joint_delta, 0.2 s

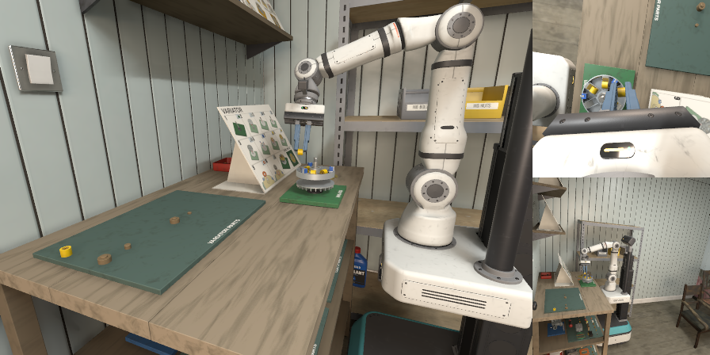R joints -4 -7 116 27 72 72, 409 120 991, -2 43 -90, 97 21 8, 14. Torso joints 306. Base. Camera 199 888 1117, 37 -89 -26, -93 -38 -2

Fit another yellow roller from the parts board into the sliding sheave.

R584472536530541498499 B500500500
